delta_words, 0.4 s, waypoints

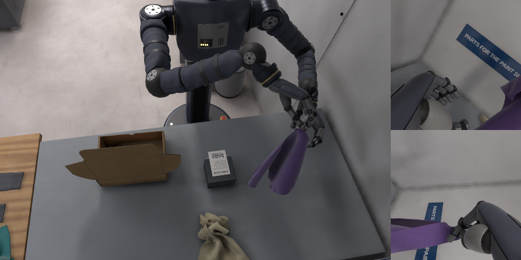R 290 665 397, 10 65 -75, 97 -24 -8, 0, tips 10 64 116, 21 44 123, 4 72 127, -13 68 122, -28 83 110. L 430 930 492, -61 32 -73, -77 0 64, 40, tips 15 -19 124, 21 -74 125, 4 -74 125, -13 -75 121, -28 -76 109. Base. Camera 1196, 2 87 49, 100 -3 0

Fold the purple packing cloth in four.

R right 0t510515491i498487494m501493498r500500500l500500500 L open 1t500500500m500500499l501500501 B500500500
